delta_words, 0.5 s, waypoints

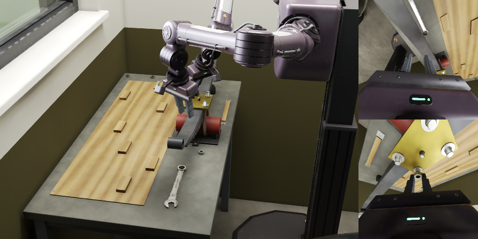R 47 803 1734, -29 89 35, -78 -1 -63, 18. L 16 734 1404, 17 97 17, -70 0 71, 32. Base. Camera 988, 0 48 88, 100 1 0

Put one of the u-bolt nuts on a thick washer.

R right 1 down 5 near 1 tipaway 0 close 18 L right 0 B500500500
